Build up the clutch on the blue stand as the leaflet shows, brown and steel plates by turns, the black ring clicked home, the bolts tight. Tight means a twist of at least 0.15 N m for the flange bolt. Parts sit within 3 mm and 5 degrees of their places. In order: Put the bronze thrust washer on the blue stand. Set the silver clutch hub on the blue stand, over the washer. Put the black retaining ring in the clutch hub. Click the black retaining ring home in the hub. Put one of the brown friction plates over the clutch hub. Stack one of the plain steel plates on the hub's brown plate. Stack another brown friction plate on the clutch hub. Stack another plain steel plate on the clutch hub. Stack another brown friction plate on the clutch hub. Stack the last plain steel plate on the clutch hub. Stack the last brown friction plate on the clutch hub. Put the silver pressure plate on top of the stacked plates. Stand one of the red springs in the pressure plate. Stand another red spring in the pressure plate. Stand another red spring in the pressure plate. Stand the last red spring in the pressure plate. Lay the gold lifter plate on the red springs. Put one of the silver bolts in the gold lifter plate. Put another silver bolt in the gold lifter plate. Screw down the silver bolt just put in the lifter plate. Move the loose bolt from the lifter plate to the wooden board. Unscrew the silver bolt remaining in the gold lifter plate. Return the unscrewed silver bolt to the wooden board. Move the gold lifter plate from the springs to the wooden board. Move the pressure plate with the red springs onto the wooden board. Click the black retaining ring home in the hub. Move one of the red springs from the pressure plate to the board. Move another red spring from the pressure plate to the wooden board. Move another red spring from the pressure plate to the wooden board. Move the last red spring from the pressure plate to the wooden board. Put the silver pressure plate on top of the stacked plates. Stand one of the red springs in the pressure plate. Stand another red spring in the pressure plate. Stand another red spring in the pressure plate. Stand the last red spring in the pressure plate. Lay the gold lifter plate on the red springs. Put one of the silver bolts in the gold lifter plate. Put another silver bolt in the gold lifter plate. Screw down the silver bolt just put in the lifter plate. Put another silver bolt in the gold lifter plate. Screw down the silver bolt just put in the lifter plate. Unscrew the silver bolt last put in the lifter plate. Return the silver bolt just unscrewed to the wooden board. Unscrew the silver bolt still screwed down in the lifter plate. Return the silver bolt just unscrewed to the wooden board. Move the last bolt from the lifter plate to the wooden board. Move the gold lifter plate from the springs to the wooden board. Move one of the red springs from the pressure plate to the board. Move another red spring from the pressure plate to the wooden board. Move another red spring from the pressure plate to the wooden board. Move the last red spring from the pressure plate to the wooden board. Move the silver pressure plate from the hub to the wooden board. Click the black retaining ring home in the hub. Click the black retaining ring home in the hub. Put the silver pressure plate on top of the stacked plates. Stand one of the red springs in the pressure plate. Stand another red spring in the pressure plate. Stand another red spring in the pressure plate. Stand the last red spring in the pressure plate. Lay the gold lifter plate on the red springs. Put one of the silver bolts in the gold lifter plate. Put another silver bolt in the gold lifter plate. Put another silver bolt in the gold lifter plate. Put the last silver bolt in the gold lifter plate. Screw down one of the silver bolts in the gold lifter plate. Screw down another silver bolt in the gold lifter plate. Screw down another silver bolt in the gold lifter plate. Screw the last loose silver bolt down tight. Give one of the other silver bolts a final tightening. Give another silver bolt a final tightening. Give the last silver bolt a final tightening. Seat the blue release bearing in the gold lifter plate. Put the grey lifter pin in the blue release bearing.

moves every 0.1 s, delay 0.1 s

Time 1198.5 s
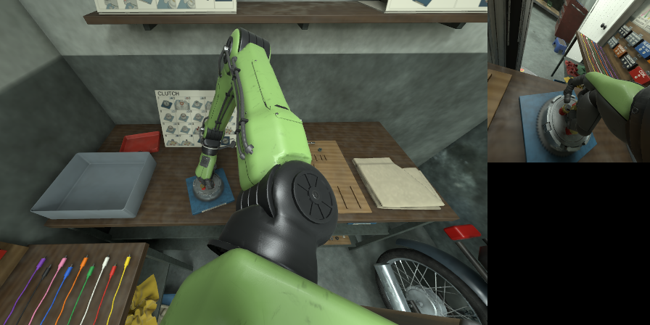C552 R469650339500600501461501408000t509536606i527556608m506544569r490541563e505537354 E434552

Rt505505499
Ri497495498
Rt506505497i498496497
Ri497496497
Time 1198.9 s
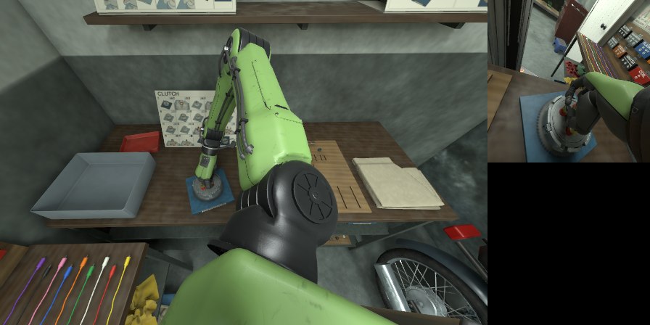C552 R469650339500600501461501408000t511537607i524555609m506544569r490541563e505537354 E434552

Rt506505497
Ri497495497
Rt504506497
hold
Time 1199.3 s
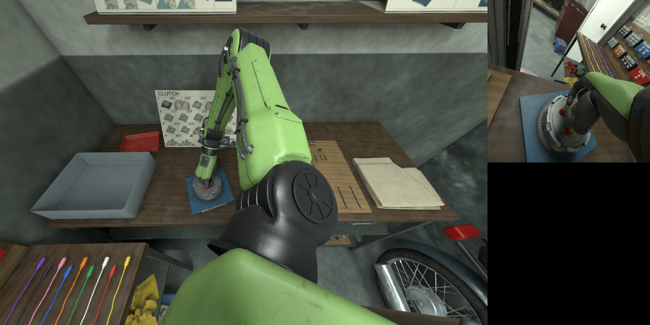C552 R469650339500600501461501408000t517537607i521556609m506544569r490541562e505537354 E434552

Rt503506496
Rt501498499i499502499
Rt501497499i498505500
Rt500497499i500505500
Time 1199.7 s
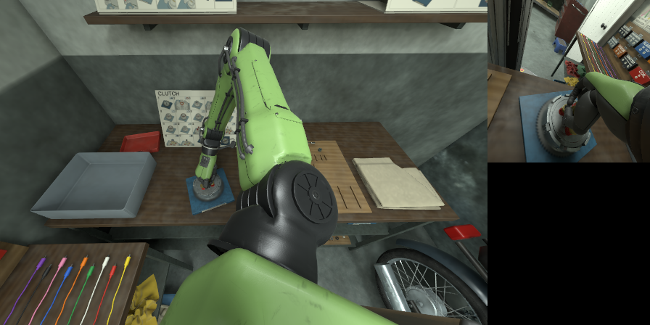C552 R469650339500600501461501408000t518536607i519557608m506544569r490541563e505537354 E434552

Rt496498500i503503500
Rt492500500i507499499
R500500499t490501500i508496499
Rt493503500i506495500
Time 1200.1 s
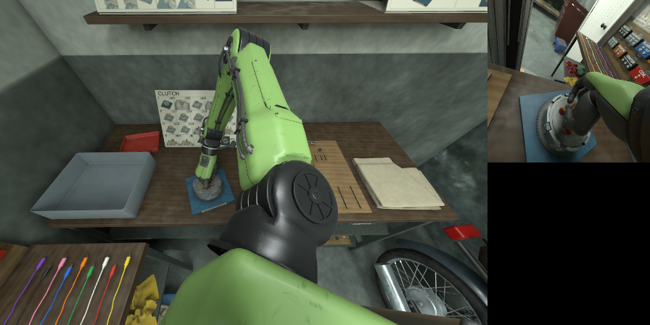C552 R469650339500600501461501408004t515534606i522561608m506544569r490541563e505537354 E434552

Rt498504500i501495500
Rt503507499i497493499
Rt505508498i495492497
Rt505505499i496495498
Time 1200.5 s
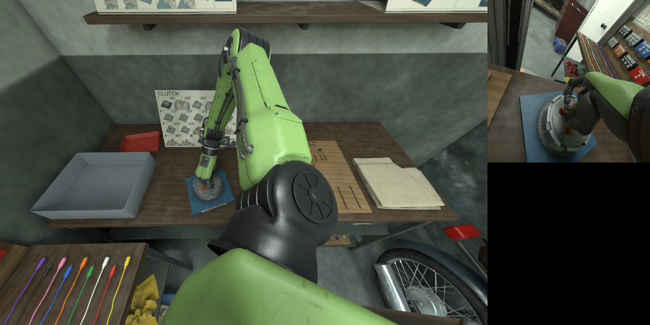C552 R469650339500600501461501408000t509537606i526554608m506544569r490541563e505537354 E434552

Rt505505498
Rt505505497
Rt506505497i498496497
Ri497496497
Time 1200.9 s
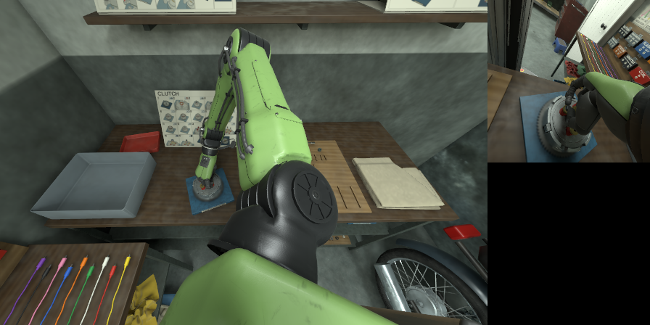C552 R469650339500600501461501408000t512537607i524555609m506544569r490541563e505537354 E434552

Rt506505497
Ri497495497
Rt504506497
hold
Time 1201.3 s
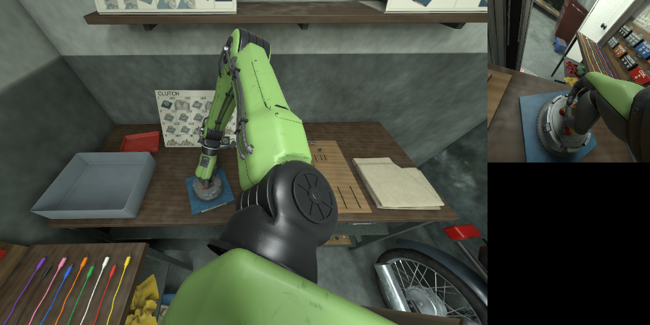C552 R469650339500600501461501408000t517537607i520556609m506544569r490541563e505537354 E434552

Rt501499499i499501499
Rt501497499i499504499
hold
Rt498497500i502503500
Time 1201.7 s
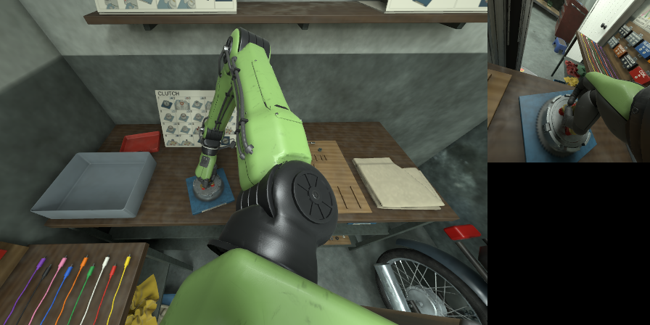C552 R469650339500600501461501408000t518536606i518557608m506544569r490541563e505537354 E434552

Rt494499500i506500500
Rt491501500i509498500
Rt491502500i507497500
Rt496504500i503496500
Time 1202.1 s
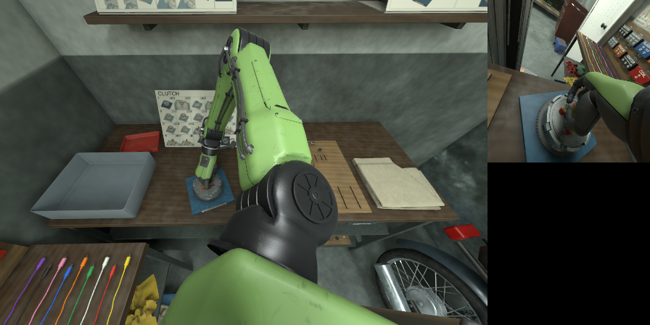C552 R469650339500600501461501408003t513534606i524560608m506544569r490541563e505537354 E434552

Rt501506499i498494499
Rt505508498i496492498
Rt506506499i496494498
hold
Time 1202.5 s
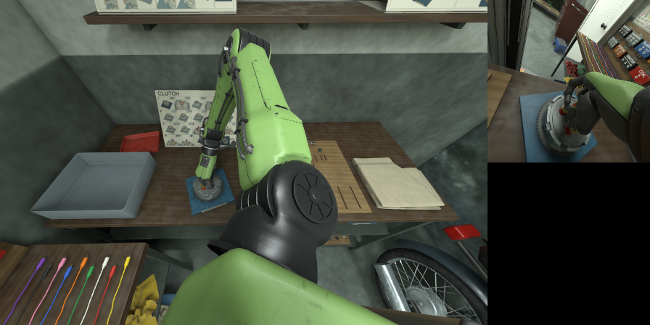C552 R469650339500600501461501408000t510538606i526554608m506544569r490541563e505537354 E434552

Rt505505498
Ri497496497
Rt505504497
Rt505505497i496496497
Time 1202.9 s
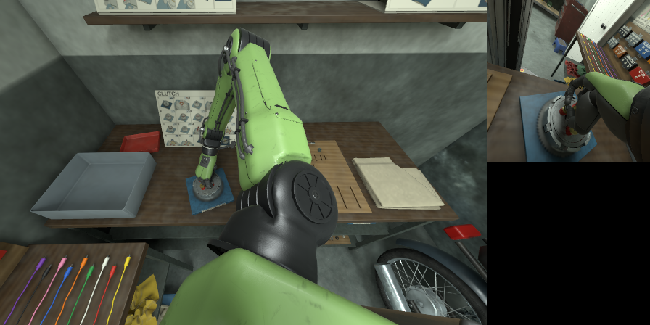C552 R469650339500600501461501408000t513538607i524554609m506544569r490541563e505537354 E434552

Rt505505497
Rt505506497i497495497
hold
Rt501499499i499500499
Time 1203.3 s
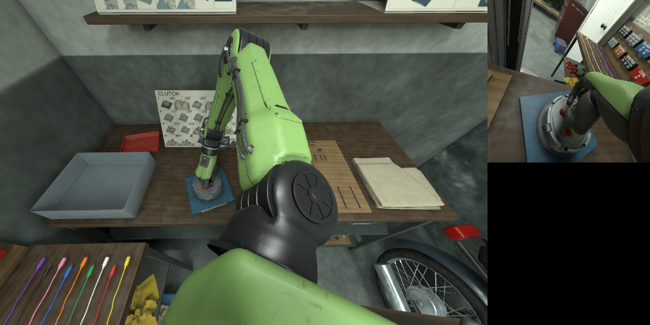C552 R469650339500600501461501408000t518537607i520556609m506544569r490541563e505537354 E434552

Rt500498499i499502499
Rt500497499i499504499
Rt499497500i501504500
Rt495499500i504502500
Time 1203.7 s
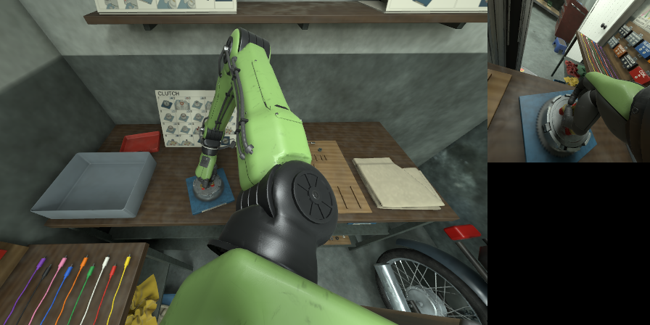C552 R469650339500600501461501408001t518535606i518558608m506544569r490541563e505537354 E434552

Rt492500500i508499500
Rt490502500i508496500
Rt494503500i505496500
Rt499505500i500494499
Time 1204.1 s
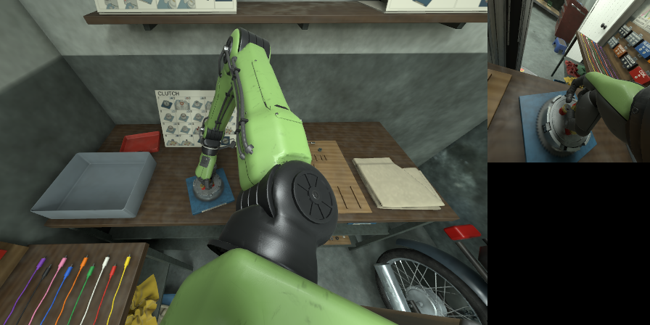C552 R469650339500600501461501408002t511534606i526559608m506544569r490541563e505537354 E434552

Rt504507499i496493498
Rt505508498i495492497
Rt505505499i497495498
hold
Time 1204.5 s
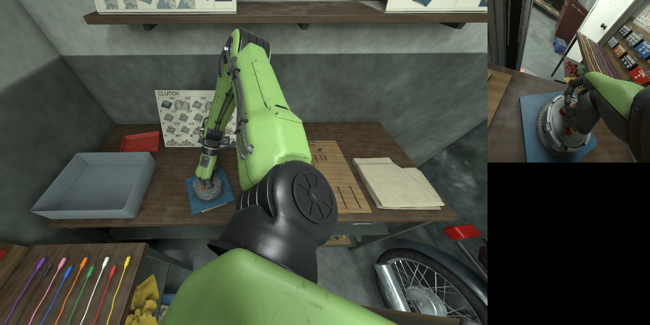C552 R469650339500600501461501408000t510538607i525554608m506544569r490541563e505537354 E434552

Rt505504497i497496497
Rt505504497
Rt506504497i496496497
R499501501
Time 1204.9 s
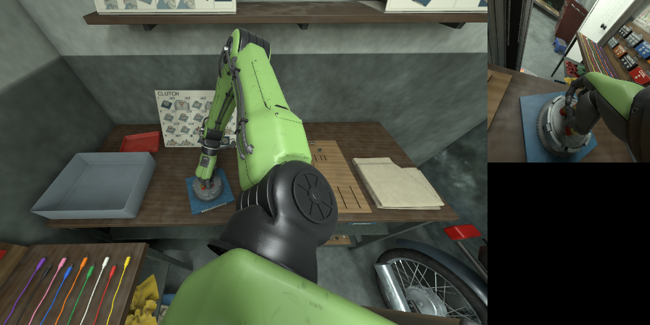C552 R469650339500600501461501408000t513537607i523555608m506544569r490541563e505537354 E434552

Rt505506497i497495497
Rt504506497
hold
Rt500498499i500501499
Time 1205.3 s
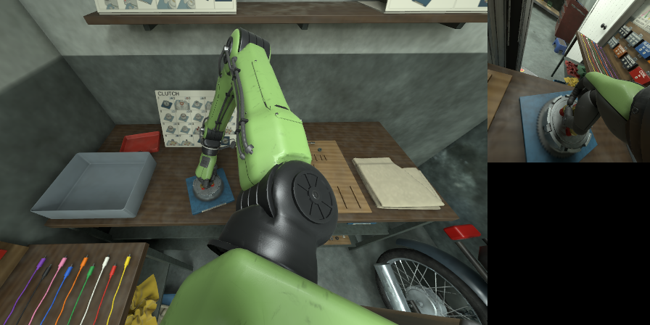C552 R469650339500600501461501408000t518536607i519557609m506544569r490541563e505537354 E434552

Rt500497499i499504499
Ri500504499
Rt497498500i503503500
Rt493500500i507500500
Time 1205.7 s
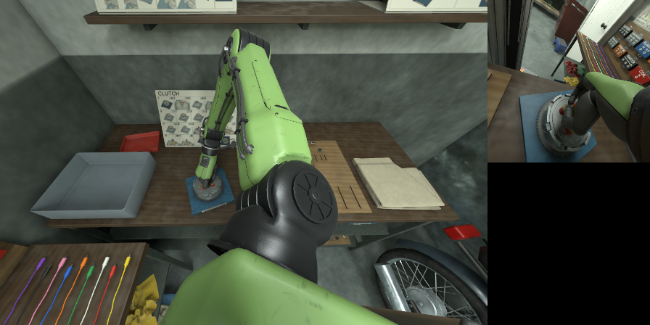C552 R469650339500600501461501408003t519534606i518560608m506544569r490541563e505537354 E434552

Rt490501500i509497500
Rt492503500i506496500
Rt497504500i502495500
Rt502506499i497494499
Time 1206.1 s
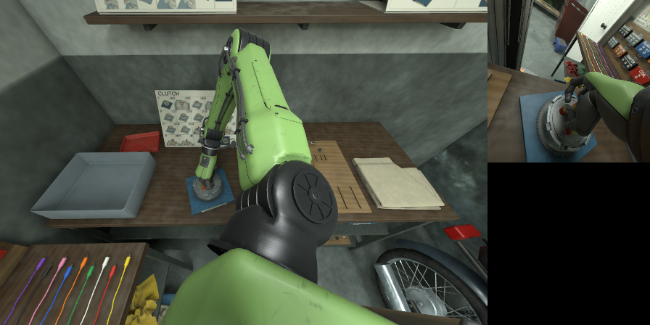C552 R469650339500600501461501408001t509535606i527558608m506544569r490541563e505537354 E434552

Rt505508498i495492497
Rt506505499i496494498
Ri497495498
Rt505504498
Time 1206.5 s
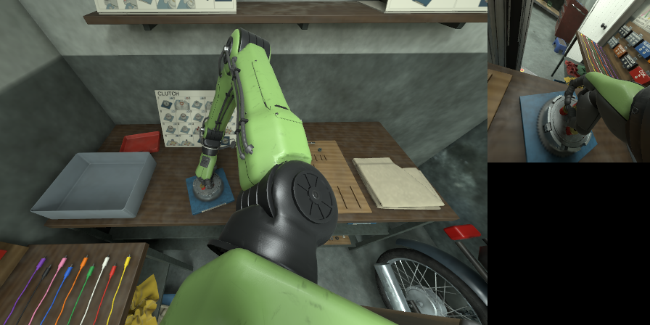C552 R469650339500600501461501408000t511538606i525554608m506544569r490541563e505537354 E434552

Ri497496497
Rt505504497i497496497
Ri497496497
Rt505505497i497496497
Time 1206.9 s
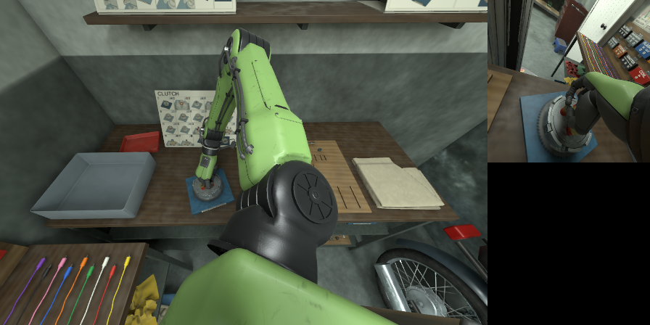C552 R469650339500600501461501408000t514537607i523555608m506544569r490541563e505537354 E434552

Rt504505497
hold
Rt501499499i499501500
Rt500498499i499504500
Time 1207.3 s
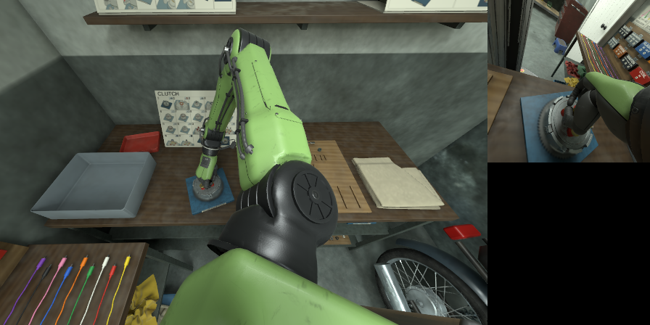C552 R469650339500600501461501408000t519537607i519556608m506544569r490541563e505538354 E434552

Rt499496499i499505500
Rt497497500i501503500
Rt494499500i505501500
Rt491501501i508498500
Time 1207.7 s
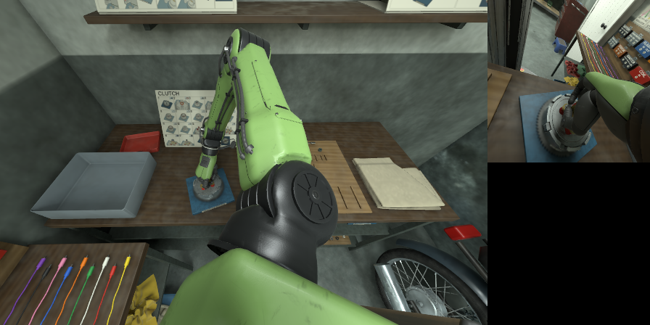C552 R469650339500600501461501408004t518534605i518560608m506544569r490541563e505537354 E434552

Rt491502501i508497500
Rt495503500i504496499
Rt500505499i499494499
Rt505508498i496492498
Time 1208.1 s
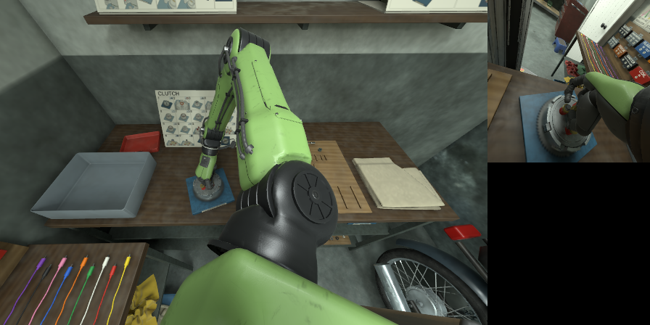C552 R469650339500600501461501408001t509535606i527558608m506544569r490541563e505537354 E434552

Rt505508498i495493498
Rt505504499i497495498
Ri497495497
Rt506504498
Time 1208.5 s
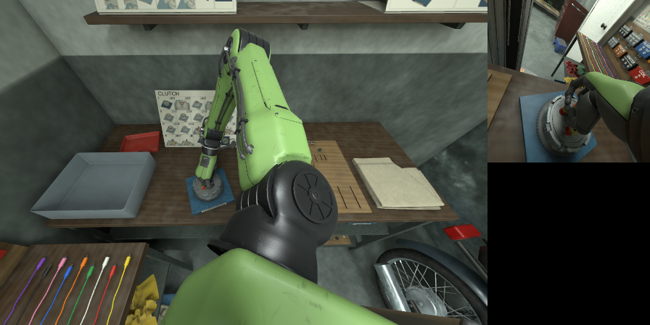C552 R469650339500600501461501408000t511538607i524555609m506544569r490541563e505537354 E434552

Rt505504497i497495496
Rt505505497
Rt505505496i496495496
Rt505505497
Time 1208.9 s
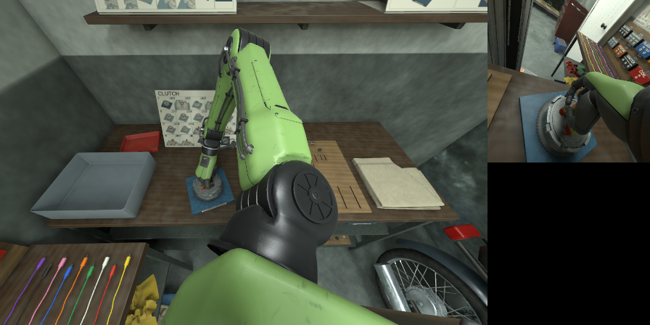C552 R469650339500600501461501408000t514537607i523556609m506544569r490541563e505537354 E434552

Rt505505497i498494497
Ri500494497
Rt501498499i500502499
Rt501497499i500505500
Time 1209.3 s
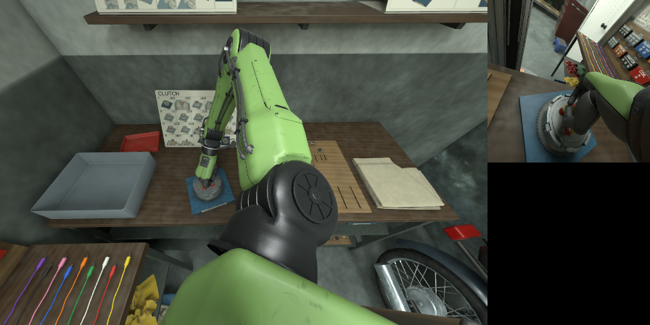C552 R469650339500600501461501408000t518536607i518556608m506544569r490541563e505537354 E434552

Rt500497499
Rt496498500i503502500
Rt492500501i507499500
Rt490501501i509496500
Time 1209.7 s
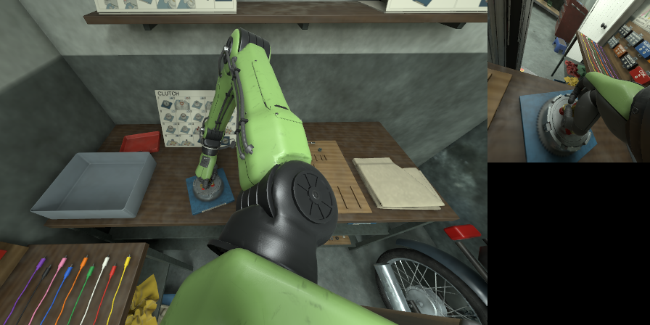C552 R469650339500600501461501408004t518534606i519561608m506544569r490541563e505537354 E434552

Rt493503500i506496500
Rt498505499i501495499
Rt504507498i497493498
Rt505508498i495492497
